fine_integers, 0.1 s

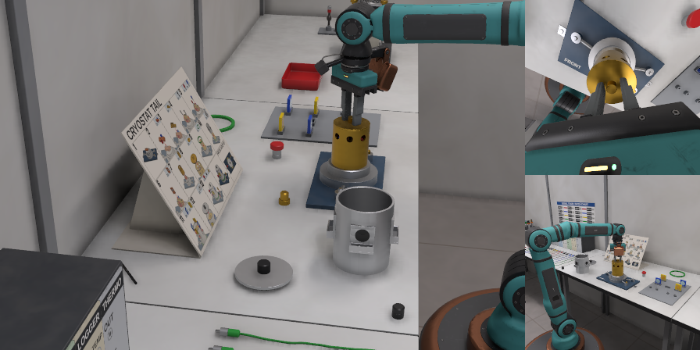R 454 -245 165, 0 -1 -100, 41 -91 1, 28. Camera 953 1374 827, -16 -89 -44, -99 17 1
45363,-24466,16520,30659,6590,-40,2756

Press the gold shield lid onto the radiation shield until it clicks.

45334,-24450,16407,30657,6593,-65,2791
